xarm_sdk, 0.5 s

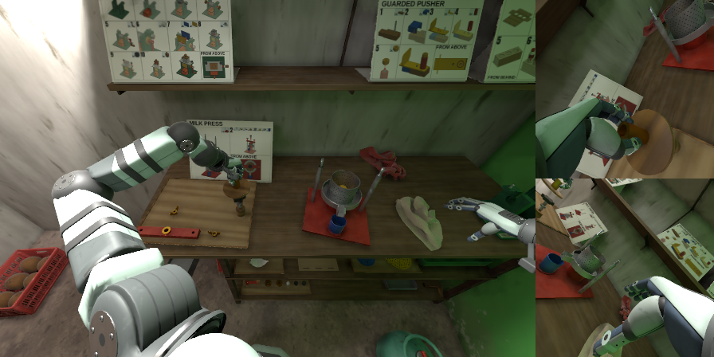R 696 -191 242, 22 35 -91, 49 77 41, 81, tips 13 -10 103, 18 89 104, 3 90 105, -11 90 102. L 444 439 233, 0 0 -100, -97 -23 0, 19, tips 13 -22 104, 20 -54 105, 5 -54 105, -8 -36 47. Base. Head 37 44. Camera 121 52 708, 57 44 -69, 61 -80 0
right.set_servo_cartesian([695.9, -191.0, 242.2, 155.8, -0.4, 147.3])
right.set_gripper_position(850)
right.move_thumb(12.5, -10.4, 103.3)
right.move_index(17.8, 89.0, 104.3)
right.move_middle(3.3, 89.6, 105.3)
right.move_ring(-10.6, 89.9, 102.2)
left.set_servo_cartesian([443.8, 439.3, 233.3, -179.8, 0.1, -76.6])
left.set_gripper_position(205)
left.move_thumb(12.9, -22.1, 104.2)
left.move_index(19.6, -54.1, 105.0)
left.move_middle(4.7, -54.2, 105.3)
left.move_ring(-8.4, -35.7, 46.9)
base.move(0.0, 0.0, 0.0)
head.move(37.3, 43.5)

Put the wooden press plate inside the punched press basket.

right.set_servo_cartesian([696.0, -191.5, 242.5, 155.7, -0.4, 147.4])
right.move_thumb(12.5, -10.3, 103.3)
left.set_servo_cartesian([517.6, 330.3, 243.1, -179.5, 0.0, -82.9])
left.set_gripper_position(47)
left.move_thumb(12.8, -34.7, 101.2)
left.move_index(18.8, -47.9, 104.1)
left.move_middle(5.4, -48.0, 103.3)
left.move_ring(-8.4, -35.3, 47.6)
base.move(-0.1, -0.1, 0.0)
